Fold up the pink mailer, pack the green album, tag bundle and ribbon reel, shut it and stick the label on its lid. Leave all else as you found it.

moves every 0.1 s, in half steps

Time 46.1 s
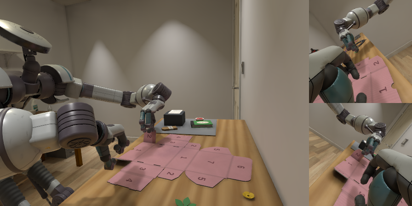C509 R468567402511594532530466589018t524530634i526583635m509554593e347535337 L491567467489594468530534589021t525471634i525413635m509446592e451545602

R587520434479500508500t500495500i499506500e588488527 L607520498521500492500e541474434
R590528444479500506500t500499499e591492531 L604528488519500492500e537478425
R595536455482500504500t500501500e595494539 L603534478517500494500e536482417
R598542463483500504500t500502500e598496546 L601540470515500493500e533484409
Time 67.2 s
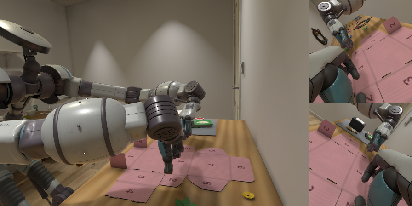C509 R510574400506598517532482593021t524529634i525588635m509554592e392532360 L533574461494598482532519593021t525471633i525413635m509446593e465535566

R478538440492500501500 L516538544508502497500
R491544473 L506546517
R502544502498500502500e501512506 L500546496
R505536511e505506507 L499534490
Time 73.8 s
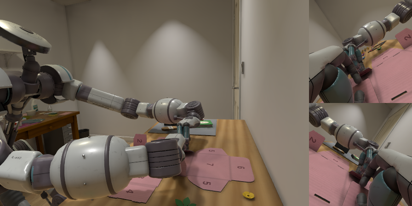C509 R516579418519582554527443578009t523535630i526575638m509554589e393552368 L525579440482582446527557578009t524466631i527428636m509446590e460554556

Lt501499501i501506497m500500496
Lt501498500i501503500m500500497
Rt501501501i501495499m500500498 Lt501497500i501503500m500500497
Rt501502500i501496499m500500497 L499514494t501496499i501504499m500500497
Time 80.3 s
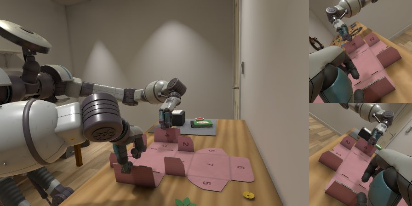C509 R480568395509597521532478592016t524535631i525588636m509554593e362534342 L511568481493598479533522592016t524465628i525412635m508446593e455540597

Rt501492505 Lt501507506
Rt501493504 Lt501507506
Lt501507506
Lt501506506
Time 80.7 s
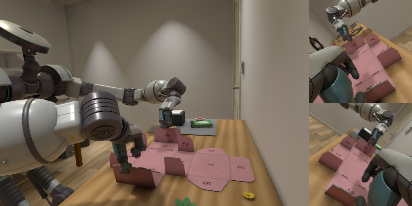C509 R480567395509598520532478592022t523529633i525588636m509554593e362534342 L511567481493598479533522592020t524470632i525412635m508446593e455540597

hold
Rt502497503 L502518496498500502500
hold
R506516505 L501520494t501504504
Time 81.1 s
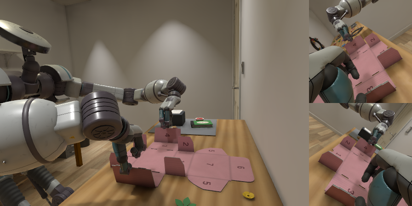C509 R480567395509598520532478592022t523528633i525588636m509554593e362534342 L511567481494598479532522592022t524471633i525412635m508446593e455540597

R509512513504500500500t503498503 L496516483498500504500
R512508521508500501500 L493512473494500503500t501503504
R513510529508500499500 L491514465492500503500e501512488
R515516536508500499500t502499502 L490520463491500505500e501514486
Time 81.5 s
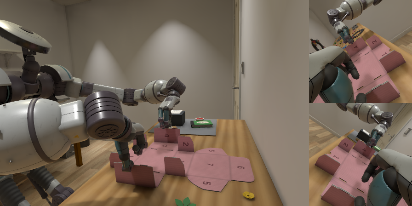C509 R481566398509597523532476592022t524528634i525588636m509554593e364535343 L510566478493597477532524592022t524471634i525412635m508446593e456540595

R513524535508498499500 L489526465491502505500t501504503
R513532531510500499500 L491534469491500505500
R512536525510500497500 L494540475491500505500t502507503
R510532523508500497500t501497501 L494530477492500503500
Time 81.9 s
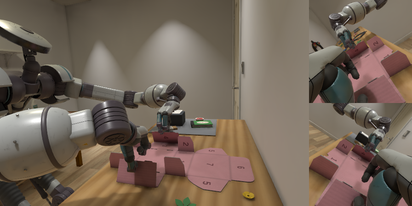C509 R484571406510595528531470590023t526527635i525588636m509554593e365539345 L508571470490595471532530590025t525474637i525412635m508446593e455545592

R506524521506500497500t500499500 L490520477494500501500t500501499
R506522523506500497500t499500500 L490520479494500501500t500500499
R506522519t499501499e504510504 L492522481t499498498
R506524517t499502499 L496526483t499497498
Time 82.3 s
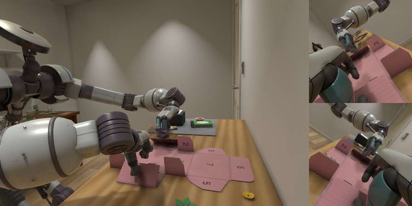C509 R485576410512594532530466589024t525526635i525588636m509554593e366543346 L506575466489594468531534589026t525475635i525412635m508446593e455549590

R505522513t499503499 L495524485t499496498
R503522510 L497520490
R503518508t500502499 L497518492t500497499
R501514506t500502499 L498514496e500500500
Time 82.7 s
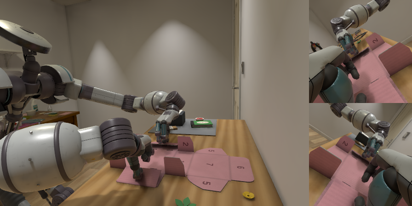C509 R486579412512594532530466589022t524529634i525588636m509554593e367544347 L505580463489594468531534589022t524471633i525412635m508446593e455551589

R502510502 L498510498t500498500
hold
L500504498
hold
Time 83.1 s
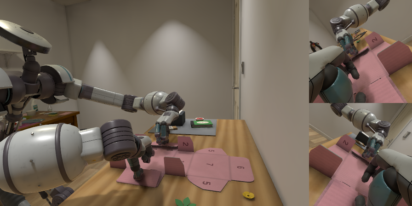C509 R486580413512594532530466589021t524530633i525588636m509554593e367545347 L505580463489594468531534589021t524470633i525412635m508446593e455551589

R498498498 L502498502
R494478483498500502500 L506480517502500498500t500501500
R489456467492500503500 L511464531506500497500t500501501
R486434458485500505500t500499501e496448482 L512464541513500495500t500502501
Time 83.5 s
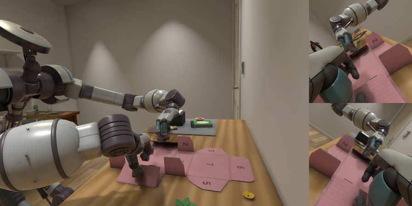C509 R485576409511595529531469590020t524530633i525588636m509554593e366542346 L506577466490595470532532589021t524470633i525412635m508446593e455548591

R489426471481500506500e506438484 L511478547518500496500
R503428510477500510500t500499501 L513494548523500494500
R519442556475500512500t500499500 L514510544525500492500
R531458589477500508500 L516518544527500491500
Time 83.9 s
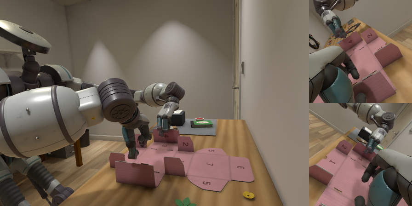C509 R485561410505599514532485593021t524529634i525588636m509554593e372530346 L509575477495599485533516593022t524471633i525412635m508446593e456541594

R534472602481500506500e575466537 L512520539525500492500e505470509
R534478604485500507500e576466544 L506510523515500495500
R529480593487500505500e568472543 L501502506
R516488558492500501500e543484528
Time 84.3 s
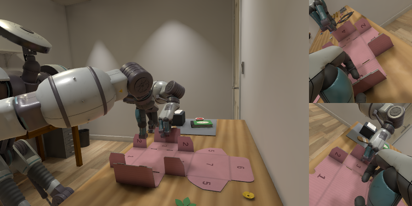C509 R492556430500600501533499594022t524529634i525588636m509554593e388523355 L511577483498600496533504594022t524471633i525412635m508446593e457537595

hold
R500500498
hold
R500500500
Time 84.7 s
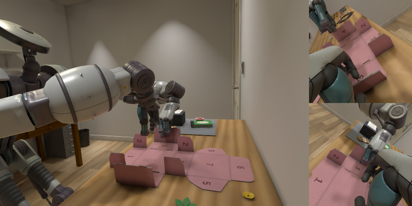C509 R492556432500600500533500594022t524529634i525588636m509554593e390522356 L511577482498600497533504594022t524471633i525412635m508446593e457537595

hold
R502502502 L502504502
R502502502
R502502500
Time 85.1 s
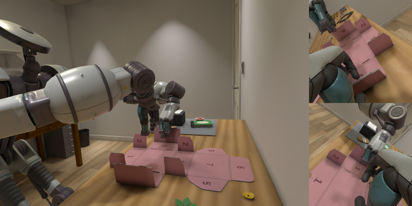C509 R493556433501600500533500594022t524529634i525588636m509554593e390523356 L511578483498600496533504594022t524471633i525412635m508446593e457537595

hold
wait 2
Rt500499501i500502502m500500501
Rt501492511i500511513m499502516
Rt501477519i501527519m497519543
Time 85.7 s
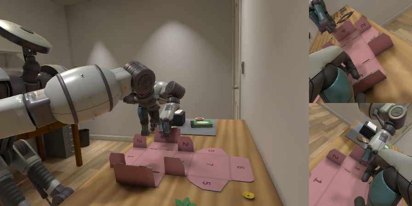C509 R493556433501600500533500594026t524527637i525592641m509554597e390523356 L511578483498600496533504594022t524471633i525412635m508446593e457537595

Rt501468517i503535514m497557556
Rt500466507i505528504m498570542
Rt497480500m500555517
Rm500526501
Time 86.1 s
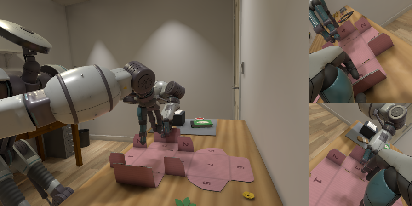C509 R493556433501600500533500594116t524489653i529628654m506621655e390523356 L511578483498600496533504594022t524471633i525412635m508446593e457537595

Rt497497499m500509499
hold
hold
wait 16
R505512511t500507502i501498501m500498500 L500502502496500500500t500498500i500502500
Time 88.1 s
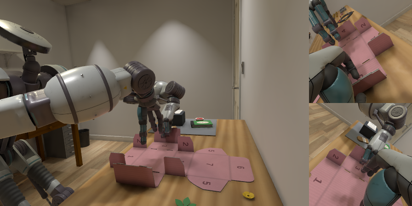C509 R493556433501600500533500594119t521486652i529628654m506630655e390523356 L511578483498600496533504594022t524471633i525412635m508446593e457537595

R508524521t500510501i501495500m500495500 L502502504492500501500t500495500i500505501
R506534521t500513501i500492500m500491500 L503502506490500503500
R505536511t500511500i500491500m500490500 L503500506489500505500i500504500
R502540504t500510500i500490500m500489500 L502500504492500503500
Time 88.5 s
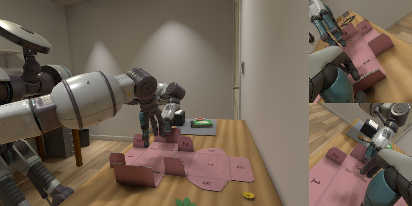C509 R494561436500600500533500594103t522498653i530620655m506623654e392526358 L511578483497600491533510594015t524467634i525417636m508446593e455539597

R500542502t500510500i500490500m500489500e496514500 L502502504492500503500t500499500
R500538500t500511500i500489500m500489500 L502502504490500503500t500501499i500502499
R500534500t500505500i500489500m500489500 L501502506490500503500t500497498i501507498m500500497
R500530500t500504500i500495500m500495500 L503502506490500503500t501491497i502511496m500501496
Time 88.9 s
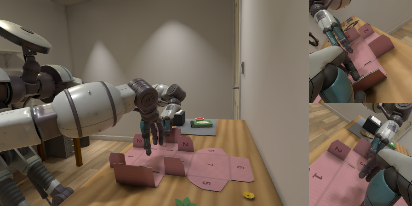C509 R494571437501600500533500594075t522511653i530605655m506607654e391529358 L511578484495598483533518593012t524465633i526420635m508445592e454542599

R500528500t500503500i500496500m500495500 L502502504491500505500t501490497m500500496
R500524500m500496500 L502500504491500505500t500502502i499494502m500500502
R500522500t500506500i500494500m500497500 L502500504492500503500
R500518500t499500500i500499500 L502502504494500501500t499507503m500499504
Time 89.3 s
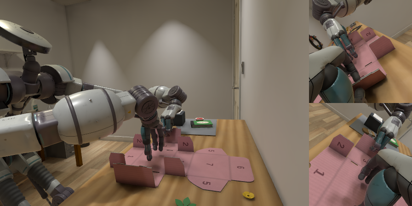C509 R494576437501600500533499594066t522515653i530601655m506602655e390532358 L512578485492597477532525591008t524462633i526421635m508446592e453544600

R500516500t499500500i500501500 Lt500503501m500500502
R500514500t500498500 Lt500501500m500500501
R500512500
R500510500
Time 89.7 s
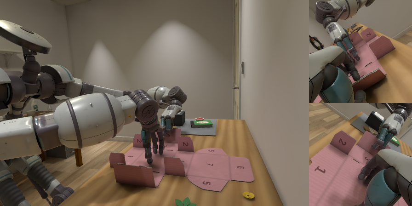C509 R494579437501600500533500594067t521514653i530601655m506602655e390534359 L512578485491597475532526591013t524465634i526419635m508445593e452545600

R500508500
R500510500
R500512500
R500516500
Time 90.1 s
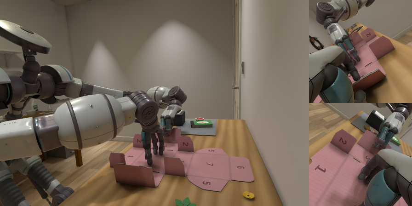C509 R494580437501600500533500594067t521514653i530601655m506602655e390534359 L512578485492597475532526591013t524465634i526419635m508445593e452545600

R500520500t500501500
Re496502498
hold
R500520498
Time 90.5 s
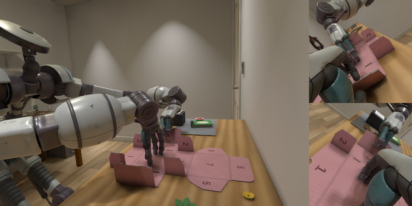C509 R494580437501600500533500594068t521514653i530601655m506602654e390533359 L512578485492597475532526591013t524465634i526419635m508445593e452545600

hold
Rt501502500m500499500
hold
L502502496
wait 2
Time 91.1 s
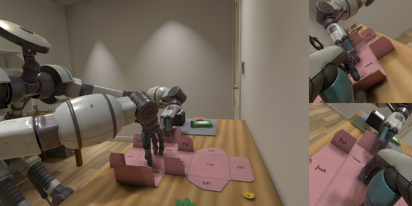C509 R494580437501600500533500594067t521514653i530601655m506602654e390534359 L512578485492597475532526591013t524465634i526419635m508445593e452545600

Rt501503500
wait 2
Lt500496500i500504500
Rt501503501 Lt500495500i501505500
Rm500499500 Li501505500
Li501505500
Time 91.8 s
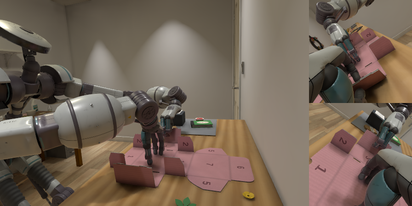C509 R494580437501600500533500594067t521514653i530602655m506601655e390533359 L512578485492597475532526591006t524461634i527423635m508445593e452545600

Li500505500
Lt500498500i500505500
Rt501503500m500501500 Lt500497500i500505500
Lt500496500i501505500
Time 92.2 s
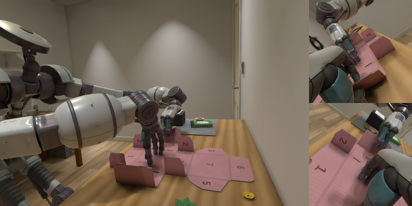C509 R494580437500600499533500594067t521514654i530602655m506601655e390533359 L512578485492597475532526591000t524458634i527430636m508445593e452545600

Lt500496500i501505500
Lt500500499i500500499
Lt500498498i500501498m500500498
Lt501495497i501504497m500501496
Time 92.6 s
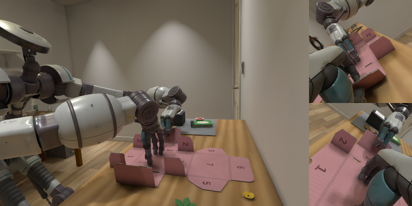C509 R494580437500600499533500594067t521515654i530602655m506602654e390533359 L512578485492597475532526591000t524457633i528432634m508445592e452545600

Lt501491496i501507497
Rt501503499 Li501506497m500500496
Lt501491496i501507497m500500496
Lm500500496
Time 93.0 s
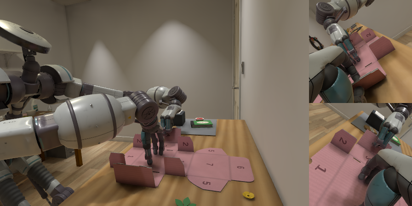C509 R494580437501600500533500594067t521514653i530602655m506602654e390534359 L511578485492597475532526591000t524456633i528435634m508445588e452545600

Rt501503500 Lt501491496m500500496
Ri501499500m500499500 Lm500500496
Lm500500496
L504502500
Rt501504501i500499500 Lm500500496
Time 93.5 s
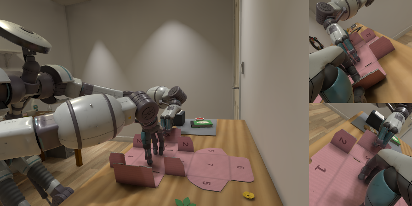C509 R494580437501600500533500594067t522514653i530602654m506601654e390534359 L512578485492597475532526591000t524456633i528435634m508444585e452545600

L504502500
hold
Lm500500497
hold
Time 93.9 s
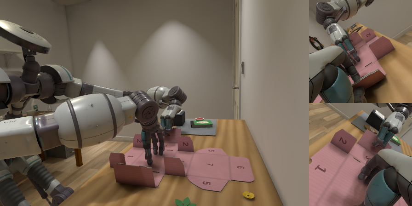C509 R494580437501600499533500594067t521514653i530602654m506601654e390533359 L512578485492597475532526591000t524456633i528435634m508443582e452545600

L502492496502500500500
L501478492506500499500
L499466486515498495500
Ri500499500m500501500 L498460480523498492500e522454482
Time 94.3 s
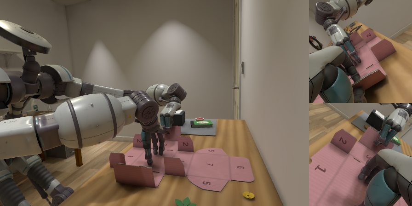C509 R494580437501600499533500594067t522514653i530602654m506601654e390533359 L511575484493597478533523592000t524456633i528435634m508442581e454542598

L495458471527500491500e529446471
L491458465531500489500e532444459
Rt500504500 L488460459533500489500m500501498e533444449
L485460450535500487500
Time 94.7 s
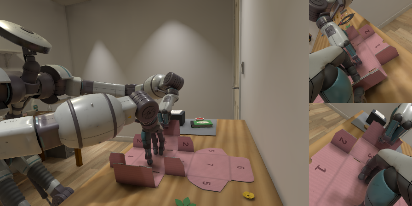C509 R494580437500600499533500594067t522514653i530601654m506601654e390533359 L510566478501600502534498594000t524457633i528436634m508442581e460530590

Ri500498501 L483466444535500487500
L482472440533500487500
L484482442525498492500
L485490446
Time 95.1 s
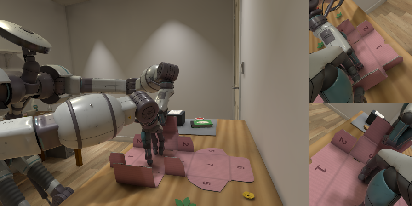C509 R494580437501600500533500594067t521514653i530601655m506602654e390534359 L506559469509597523533475591000t524457633i528436634m508442581e466521575

L488498457
L493504469e504494480
Ri500498499 L504510502498500500500
Ri500499499 L518516544i501504498
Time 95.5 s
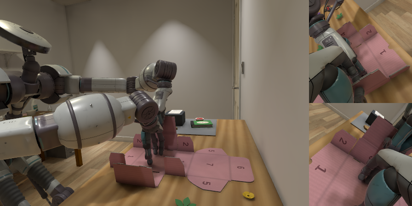C509 R494580436501600500533500594066t521515653i530601655m506602654e390534359 L504558463510596526532472591000t524457633i528437633m508442581e467519571

L524520561492500503500t501489496
Rt501503500 L521524550481500508500
L516524540477498510500
L515524536477498510500
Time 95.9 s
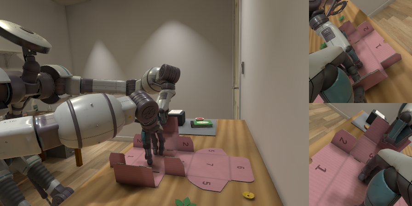C509 R494580437501600499533501594066t521515653i530600654m506601654e390533359 L507561472507598517533481593000t524457633i529436634m508442581e464525582

L512518525483500506500
Ri500501501 L507510511492500503500
hold
Rt501503500
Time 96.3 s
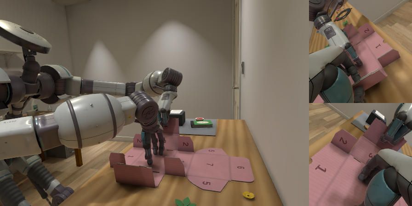C509 R494580437501600500533500594066t521515653i530600655m506602654e390533359 L509563476503600508533492594000t524457633i529436634m508442580e462528587

R500520500i500502500
Lt500494497i500503498
Lt500499500i500501500m500501500
Ri500502500 Lt500501500i500499500m500500501
Ri500503500 Lm500499500
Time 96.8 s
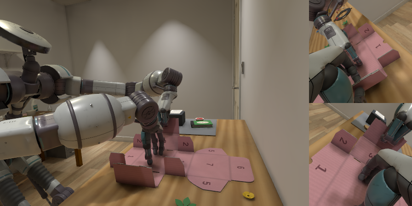C509 R494580436501600500533500594066t521515653i530600654m506602654e390533359 L509563476503600508533492594000t524458634i528436634m508442581e462528587

Lt500501500i500498500m500499500
Li500498500
Lt500504499i499495500m500501500
Rm500499500 Lt500509501i498489501m500500503
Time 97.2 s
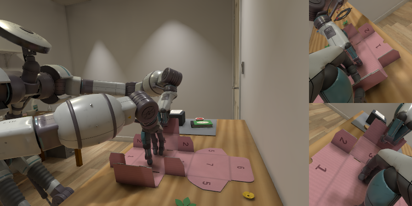C509 R494580436501600500533500594066t521515653i530601654m506602654e390533359 L509563476503600508533492594004t524461633i528431634m508442581e462528587

Rt502502500 Lt500511499i498486501m500502507
Ri501503501 Lt500510500i498486501m500503510
Lt500507500i499489500
Ri501504501 Lt500503500i499493500m500502505
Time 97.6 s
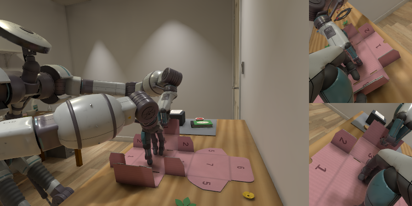C509 R494580436501600500533500594065t522515653i530600655m506601654e390534359 L509563476503600508533492594022t524473634i526415635m508445591e462528587

Ri500504500 Lt500499500
Rt501501500
Ri500504500
hold
R500502502i500505500
R500462502t501501501 L502498498
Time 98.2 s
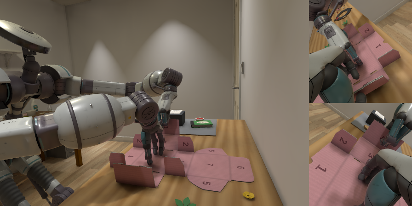C509 R494580436500600500533500594066t522515653i530602655m506601654e390534359 L509563476503600508533492594021t524471633i525413635m508446592e462528587

R502422498i500502500 L500478498e504480498
R505400488500500500500t499499500i500498500 L497442494
R511412469i500497500e512454499 L488426475496500500500
R524436444502500504500i500497500e510462501 L479440444494500503500
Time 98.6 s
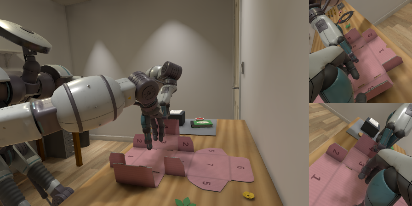C509 R495562434500600500533500595067t522515653i530603655m506601654e392526358 L508553474503600506533493594021t524471633i525413635m508446592e463523586

R536458423 L474462419491500505500
R543472414502500504500 L473476409492500503500
R543478412502500504500 L475484425492500503500
R539478413500500504500 L486490462
